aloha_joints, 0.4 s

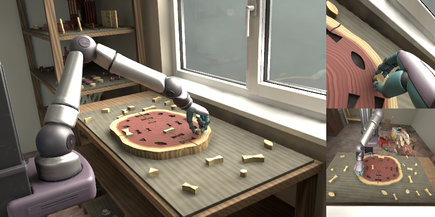R joints -45 45 -57 98 -108 -29 137, 632 45 67, 2 1 -100, 100 -9 2, 15, tips 15 32 124, 22 62 125, 4 62 124, -10 40 67, -22 39 59. Torso joints 516. Base. Camera -94 -979 582, 46 83 -31, 86 -50 -6
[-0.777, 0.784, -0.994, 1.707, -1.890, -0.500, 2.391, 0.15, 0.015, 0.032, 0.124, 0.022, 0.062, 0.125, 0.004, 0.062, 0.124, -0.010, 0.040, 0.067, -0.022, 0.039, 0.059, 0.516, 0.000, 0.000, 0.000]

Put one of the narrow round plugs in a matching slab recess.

[-0.769, 0.790, -0.978, 1.711, -1.870, -0.487, 2.372, 0.00, 0.016, 0.043, 0.120, 0.021, 0.055, 0.123, 0.004, 0.058, 0.123, -0.010, 0.040, 0.066, -0.021, 0.039, 0.059, 0.516, 0.000, 0.000, 0.000]
